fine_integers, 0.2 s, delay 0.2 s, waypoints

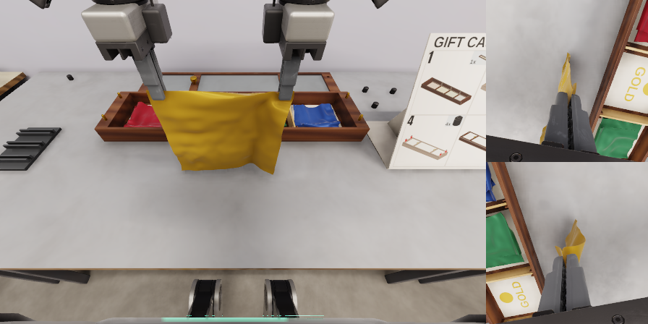R 409 -71 229, 0 0 -100, -100 0 0, 2. L 409 145 229, 0 0 -100, 100 0 0, 2. Base. Head 0 52. Camera 115 0 409, 62 0 -79, 0 -100 0
40924,-7082,22908,22234,-22180,-36,219,40918,14451,22887,-22193,-22225,85,205,0,0,0,17,9060

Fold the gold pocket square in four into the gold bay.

43935,-7082,25285,22049,-22377,22,387,43824,14450,25250,-22181,-22222,53,167,-5,-6,0,152,9059
